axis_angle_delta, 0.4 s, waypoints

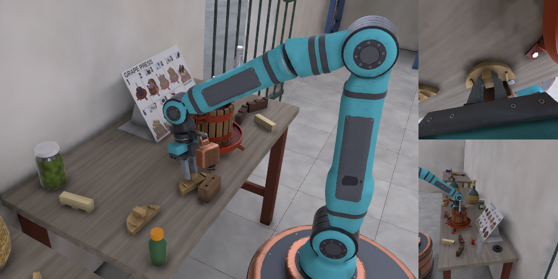R 469 246 42, -24 0 -97, 3 -100 0, 21. Camera -298 899 837, 61 -58 -55, -67 -74 4

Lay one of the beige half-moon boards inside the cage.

position: -0.2 -1.3 9.0; rotation: -0.01 0.00 -1.00 14.7; gripper: 0.0
